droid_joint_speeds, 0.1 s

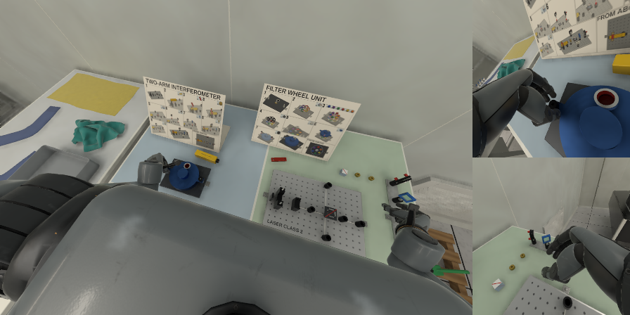R joints -46 74 -12 118 -24 -48 172, 377 -492 163, 63 11 -77, 16 -99 0, 29, tips 17 24 124, 26 69 125, 6 70 124, -13 41 67. L joints -26 77 -40 118 -10 -58 126, 309 431 58, 1 0 -100, -63 -77 -1, 25, tips 17 -25 123, 25 -67 124, 6 -67 124, -13 -40 67. Torso joints 872. Base. Head 17 62. Camera 110 19 748, 45 14 -88, 29 -96 0

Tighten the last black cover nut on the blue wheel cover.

[-0.04, -0.01, 0.03, 0.02, -0.03, 0.00, 0.02, 0.70, 0.000, 0.000, 0.000, 0.000, 0.000, 0.000, 0.000, 0.000, 0.000, 0.000, 0.000, 0.000, 0.06, -0.22, 0.08, 0.01, 0.23, -0.44, 0.21, 0.74, 0.000, 0.000, 0.000, 0.000, 0.000, 0.000, 0.000, 0.000, 0.000, 0.000, 0.000, 0.000, 0.001, 0.000, 0.000, 0.00, 0.00, 0.00]
